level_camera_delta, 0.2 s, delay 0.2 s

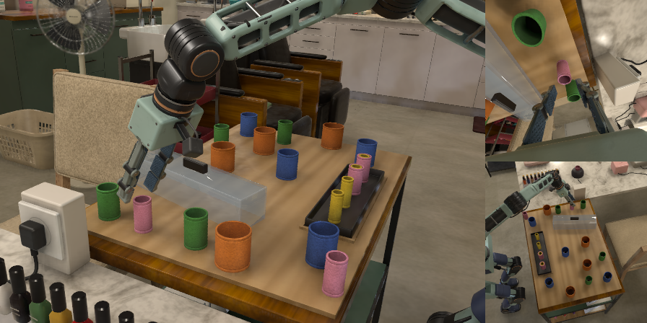R -167 346 731, -37 89 27, -60 0 -80, 48. Base. Camera 443, 2 37 93, 100 -4 0

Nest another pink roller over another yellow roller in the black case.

R500533499500500500500
